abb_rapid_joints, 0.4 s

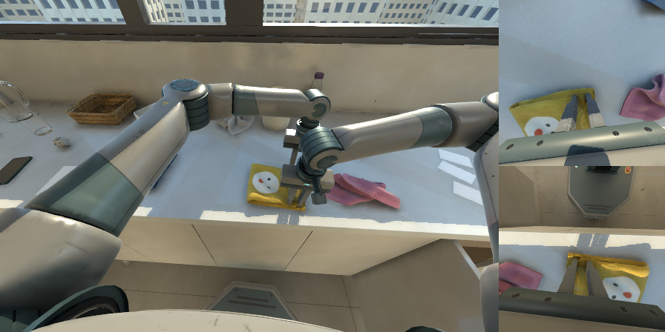R joints 96 33 -102 136 82 -82 108, 437 -115 24, 10 0 -99, 8 100 0, 22. L joints 92 -1 -96 78 99 -86 -105, 567 -127 27, -11 1 -99, -8 -100 0, 21. Torso joints 662. Base. Head 6 47. Camera 135 6 515, 67 7 -74, 10 -99 0
T_ROB_R: MoveAbsJ [95.9,32.7,-101.5,135.6,81.6,-82.3,107.9], vmax, fine, tool0;
T_ROB_R: g_MoveTo 22.0;
T_ROB_L: MoveAbsJ [91.7,-1.4,-95.7,78.4,98.6,-86.3,-105.3], vmax, fine, tool0;
T_ROB_L: g_MoveTo 20.9;
Set_torso [661.6];
Set_base [0.0,0.0,0.0];
Set_head [5.8,47.5];

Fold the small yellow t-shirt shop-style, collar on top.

T_ROB_R: MoveAbsJ [95.9,32.3,-102.3,135.5,81.0,-81.9,108.4], vmax, fine, tool0;
T_ROB_R: g_MoveTo 16.6;
T_ROB_L: MoveAbsJ [91.4,-1.5,-95.9,78.3,98.5,-86.2,-105.5], vmax, fine, tool0;
T_ROB_L: g_MoveTo 15.0;
Set_torso [665.0];
